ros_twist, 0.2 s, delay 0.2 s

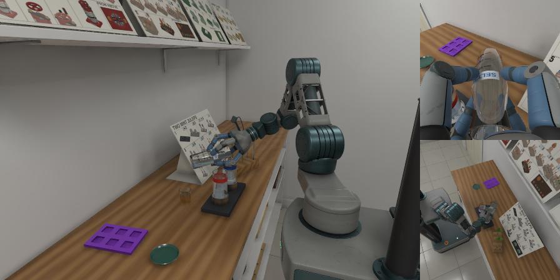R 473 -259 175, 75 50 -43, 14 -76 -63, 52, tips 0 -36 157, 36 0 157, 0 35 157, -34 0 157. Base. Camera 148 696 564, 32 -90 -31, -94 -33 -2

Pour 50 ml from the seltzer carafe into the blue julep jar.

twist: {linear: {x: 0.001, y: -0.004, z: -0.011}, angular: {x: -0.22, y: 0.34, z: 0.00}}
gripper: {position: 0.038}
thumb: {thumb_x: 0.000, thumb_y: 0.000, thumb_z: 0.000}
index: {index_x: 0.000, index_y: 0.000, index_z: 0.000}
middle: {middle_x: 0.005, middle_y: 0.000, middle_z: 0.000}
ring: {ring_x: 0.000, ring_y: 0.000, ring_z: 0.000}
cmd_vel: {linear: {x: 0.000, y: 0.000}, angular: {z: 0.00}}
